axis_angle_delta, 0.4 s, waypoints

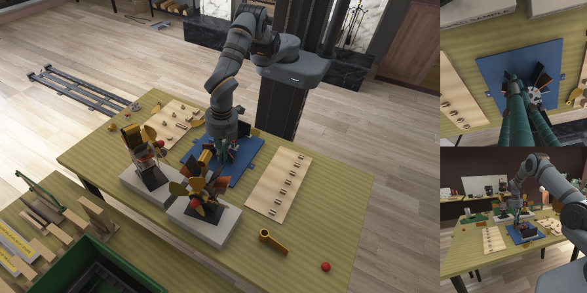R 655 35 53, -2 1 -100, 50 -87 -2, 7. Base. Camera 1177 339 745, -59 -35 -73, -52 85 1

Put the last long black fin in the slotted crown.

position: 0.0 0.0 -1.0; rotation: 0.21 -0.98 0.02 0.1; gripper: 0.0
base: 0.0 0.0 0.0
